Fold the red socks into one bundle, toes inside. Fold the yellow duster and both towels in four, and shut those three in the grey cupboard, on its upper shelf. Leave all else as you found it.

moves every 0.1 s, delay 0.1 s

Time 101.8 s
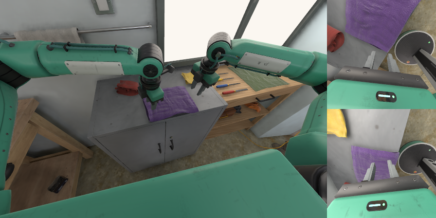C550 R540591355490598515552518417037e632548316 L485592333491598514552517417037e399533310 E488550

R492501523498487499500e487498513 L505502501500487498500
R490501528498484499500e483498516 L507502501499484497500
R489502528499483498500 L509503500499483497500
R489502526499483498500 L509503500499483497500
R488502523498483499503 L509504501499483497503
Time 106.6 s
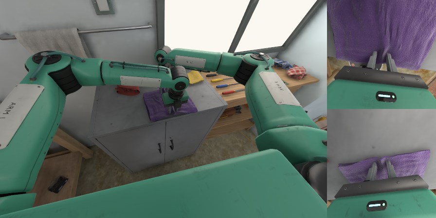C550 R501614379502600492596500527029e584557345 L511615342497600509596500527029e423545320 E488550

hold
R500503499500500500493 L499503500500500500493
hold
R500503499499500499494 L500502499500500500494
hold
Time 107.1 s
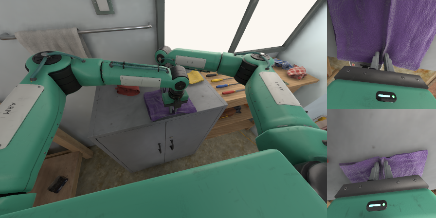C550 R501614379502600492596500527015e584557345 L511615342497600508596500527016e423545320 E488550

R500503499500500500496 L499503499500500500496
hold
R499503499500500500497 L499502499500500500497
hold
hold
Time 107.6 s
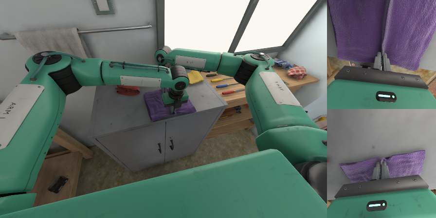C550 R501614379502600492596500527005e584557345 L511615342497600508596500527005e423545320 E488550

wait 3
R499496499e498496500 L499495499
R499488499e498491500 L499487499e500499500
R499478499 L499479499e497490498
R499473498 L499475498e497484497
R500481498 L500481498e499489498
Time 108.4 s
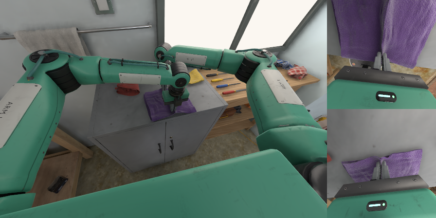C550 R501609379502600492596500528005e584553344 L511610341497600508596501527005e423543319 E488550

Le500499500
hold
L499500500
R499499498
hold
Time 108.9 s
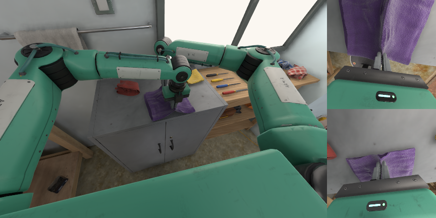C550 R501605379502600491596500527005e584551344 L511606341497600508596501527005e423540318 E488550

R499504499 L499504499
R499515499 L499515499
R499521499 L499520499
R500519499 L500519499
R500512499500500500518 L500512499500500499518
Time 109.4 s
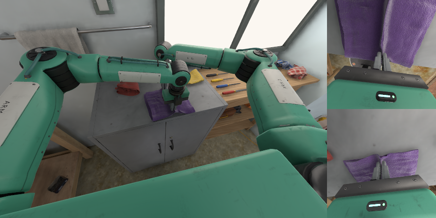C550 R501610379502600491596500527005e584554344 L511611341497600508596501527005e423543319 E488550

L499505498
R499500498
hold
hold
hold
hold
